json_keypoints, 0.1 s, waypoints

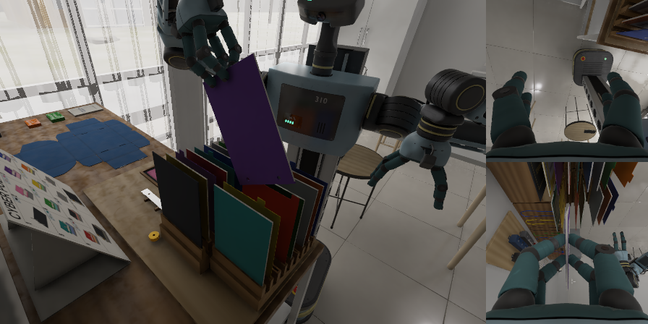R 486 -61 458, 13 49 -86, -98 20 -4, 0, tips 19 -6 130, 19 7 131, -19 7 131, -19 -6 131. L 273 299 233, 0 0 -100, 0 -100 0, 112, tips 19 66 131, 19 -66 131, -19 -66 131, -19 66 131. Base. Camera 854 209 576, -72 -42 -55, -53 85 5
{"right": {"points": [469.7, -120.4, 561.1, 495.6, -63.2, 458.4, 476.1, -59.1, 457.7], "thumb": [18.6, -6.4, 130.2], "index": [18.6, 7.0, 131.0], "middle": [-18.6, 7.0, 130.9], "ring": [-18.6, -6.4, 130.8]}, "left": {"points": [273.2, 299.5, 353.4, 273.0, 233.4, 233.5, 272.9, 365.1, 233.2], "thumb": [18.6, 66.1, 131.0], "index": [18.6, -66.1, 131.0], "middle": [-18.6, -66.1, 131.0], "ring": [-18.6, 66.1, 131.0]}, "base": [0.0, 0.0, 0.000]}

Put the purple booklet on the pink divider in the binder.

{"right": {"points": [457.8, -189.3, 569.7, 482.5, -117.7, 476.1, 463.1, -113.0, 476.7], "thumb": [18.6, 16.6, 116.0], "index": [18.6, -27.8, 106.2], "middle": [-18.6, -26.2, 105.5], "ring": [-18.6, 26.7, 105.5]}, "left": {"points": [273.4, 299.1, 353.3, 273.3, 233.2, 233.3, 273.3, 364.9, 233.4]}, "base": [-0.2, 0.0, 0.000]}
